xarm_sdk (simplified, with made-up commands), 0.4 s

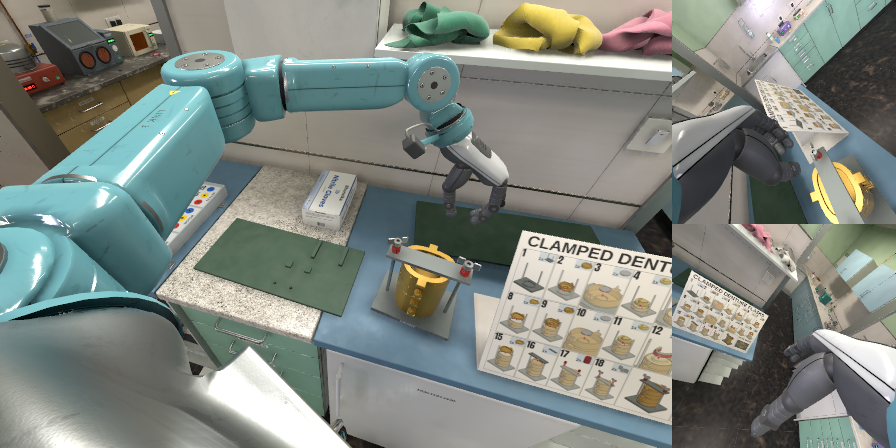R 251 -467 548, 0 0 -100, 100 1 0, 96, tips 15 -12 123, 21 106 124, 4 106 125. L 508 125 306, 0 0 -100, -41 91 0, 22, tips 15 -28 124, 23 -65 125, 6 -66 126. Base. Head 40 44. Camera 86 53 637, 55 46 -70, 64 -77 0
right.set_servo_cartesian([251.0, -467.3, 548.1, -180.0, 0.0, 90.5])
right.set_gripper_position(850)
right.move_thumb(15.0, -12.0, 123.1)
right.move_index(21.2, 105.6, 124.2)
right.move_middle(4.1, 106.3, 125.3)
left.set_servo_cartesian([508.1, 124.8, 306.5, 179.9, 0.1, -155.8])
left.set_gripper_position(195)
left.move_thumb(15.2, -28.4, 123.9)
left.move_index(23.3, -65.1, 125.0)
left.move_middle(6.4, -65.9, 125.7)
base.move(0.0, 0.0, 0.0)
head.move(40.1, 44.1)

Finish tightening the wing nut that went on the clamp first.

right.set_servo_cartesian([251.1, -467.7, 548.0, -180.0, 0.0, 90.5])
left.set_servo_cartesian([515.9, 95.7, 283.2, 180.4, -0.2, -128.3])
left.set_gripper_position(199)
left.move_thumb(15.3, -27.5, 124.0)
left.move_index(22.9, -65.2, 125.0)
left.move_middle(6.4, -65.8, 125.7)
base.move(0.1, 0.0, 0.0)
